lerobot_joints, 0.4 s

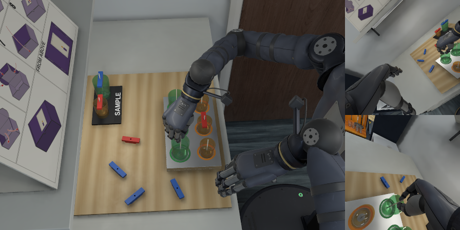R joints 54 43 -46 116 64 -77 13, 514 -118 129, 3 3 -100, 71 70 5, 0, tips 15 38 125, 16 57 126, 6 44 73, -10 40 65, -22 39 58. L joints 116 49 -70 129 -87 100 -104, 395 143 344, 0 0 -100, -100 9 0, 96, tips 15 12 123, 21 -106 124, 4 -106 125, -13 -107 122, -28 -104 102. Torso joints 687. Camera 595 517 1140, -5 -58 -81, -100 10 0
{"right_j1.pos": 54.3, "right_j2.pos": 43.4, "right_j3.pos": -46.5, "right_j4.pos": 115.9, "right_j5.pos": 63.8, "right_j6.pos": -76.5, "right_j7.pos": 13.0, "right_grip.pos": 0, "right_thumb_x.pos": 15.0, "right_thumb_y.pos": 38.0, "right_thumb_z.pos": 124.6, "right_index_x.pos": 16.4, "right_index_y.pos": 57.2, "right_index_z.pos": 125.7, "right_middle_x.pos": 6.5, "right_middle_y.pos": 44.0, "right_middle_z.pos": 72.6, "right_ring_x.pos": -9.8, "right_ring_y.pos": 39.8, "right_ring_z.pos": 64.9, "right_little_x.pos": -21.6, "right_little_y.pos": 39.1, "right_little_z.pos": 58.5, "left_j1.pos": 116.3, "left_j2.pos": 48.6, "left_j3.pos": -70.4, "left_j4.pos": 128.8, "left_j5.pos": -87.5, "left_j6.pos": 100.4, "left_j7.pos": -104.5, "left_grip.pos": 100, "left_thumb_x.pos": 15.0, "left_thumb_y.pos": 12.0, "left_thumb_z.pos": 123.1, "left_index_x.pos": 21.1, "left_index_y.pos": -105.7, "left_index_z.pos": 124.2, "left_middle_x.pos": 4.0, "left_middle_y.pos": -106.2, "left_middle_z.pos": 125.3, "left_ring_x.pos": -12.6, "left_ring_y.pos": -106.9, "left_ring_z.pos": 121.5, "left_little_x.pos": -28.2, "left_little_y.pos": -104.4, "left_little_z.pos": 102.2, "t1.pos": 686.6}

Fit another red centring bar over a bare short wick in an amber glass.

{"right_j1.pos": 54.2, "right_j2.pos": 43.4, "right_j3.pos": -46.5, "right_j4.pos": 115.9, "right_j5.pos": 63.8, "right_j6.pos": -76.5, "right_j7.pos": 12.9, "right_grip.pos": 7, "right_thumb_x.pos": 15.0, "right_thumb_y.pos": 31.0, "right_thumb_z.pos": 124.6, "right_index_x.pos": 15.4, "right_index_y.pos": 62.2, "right_index_z.pos": 125.7, "right_middle_x.pos": 6.5, "right_middle_y.pos": 44.0, "right_middle_z.pos": 73.6, "right_ring_x.pos": -9.8, "right_ring_y.pos": 39.9, "right_ring_z.pos": 65.9, "right_little_x.pos": -21.6, "right_little_y.pos": 39.1, "right_little_z.pos": 59.5, "left_j1.pos": 116.3, "left_j2.pos": 48.6, "left_j3.pos": -70.4, "left_j4.pos": 128.8, "left_j5.pos": -87.5, "left_j6.pos": 100.4, "left_j7.pos": -104.5, "left_grip.pos": 100, "left_thumb_x.pos": 15.0, "left_thumb_y.pos": 12.0, "left_thumb_z.pos": 123.1, "left_index_x.pos": 21.1, "left_index_y.pos": -105.7, "left_index_z.pos": 124.2, "left_middle_x.pos": 4.0, "left_middle_y.pos": -106.2, "left_middle_z.pos": 125.3, "left_ring_x.pos": -12.6, "left_ring_y.pos": -106.9, "left_ring_z.pos": 121.5, "left_little_x.pos": -28.2, "left_little_y.pos": -104.4, "left_little_z.pos": 102.2, "t1.pos": 686.6}
